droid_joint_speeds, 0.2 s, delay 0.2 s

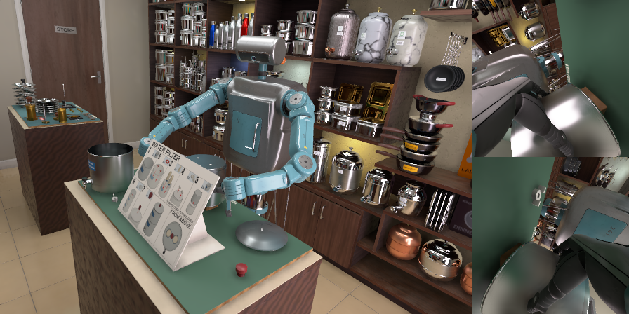R joints 67 11 -78 45 -46 95 -4, 434 16 111, -8 91 -40, -99 -10 -3, 73, tips 14 -13 122, 14 108 122, 6 43 74. L joints 42 36 -39 68 -61 104 4, 416 168 109, 13 -92 -38, 99 13 2, 74, tips 14 14 122, 14 -108 122, 7 -44 74. Torso joints 381. Base. Camera 1113 1014 632, -64 -69 -34, -75 66 7

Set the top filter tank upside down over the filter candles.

[-0.01, 0.00, 0.00, -0.01, 0.00, 0.00, -0.01, 0.39, 0.007, -0.001, 0.000, 0.009, 0.000, 0.004, 0.000, 0.000, 0.000, 0.00, -0.02, -0.01, -0.04, -0.02, 0.00, -0.02, 0.38, 0.005, 0.002, 0.000, 0.007, -0.001, 0.001, 0.000, 0.000, 0.000, 0.000, 0.000, 0.000, 0.00]
